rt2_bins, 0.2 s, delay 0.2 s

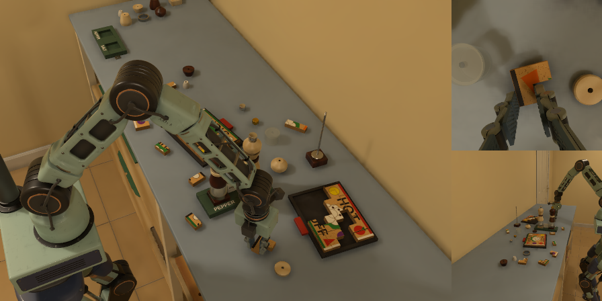R 483 -206 39, 10 7 -99, 55 -83 0, 25. Base. Camera 97 -806 1135, 30 63 -72, 90 -43 0

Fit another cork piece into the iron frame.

0 143 134 152 129 129 109 218 128 128 128
